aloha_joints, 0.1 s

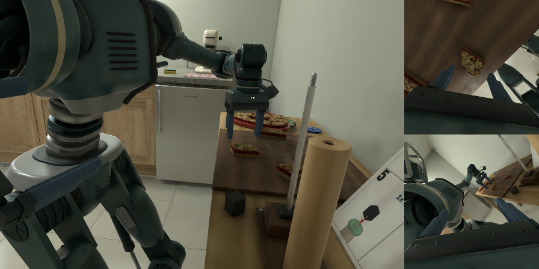R joints -32 24 60 129 -35 103 -22, 181 -292 221, 17 98 0, 79 -14 -60, 110. L joints 60 55 -65 131 -104 101 14, 339 202 73, 1 0 -100, -84 -55 -1, 76. Torso joints 405. Base. Camera 397 -499 314, -23 91 -34, 96 26 5
[1.041, 0.962, -1.126, 2.281, -1.808, 1.759, 0.237, 0.69, -0.556, 0.413, 1.051, 2.246, -0.610, 1.802, -0.375, 1.00, 0.405, 0.000, 0.000, 0.000]

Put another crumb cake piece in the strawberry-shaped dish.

[1.040, 0.952, -1.128, 2.272, -1.805, 1.759, 0.237, 0.69, -0.557, 0.412, 1.051, 2.246, -0.610, 1.803, -0.376, 1.00, 0.405, 0.000, 0.000, 0.000]
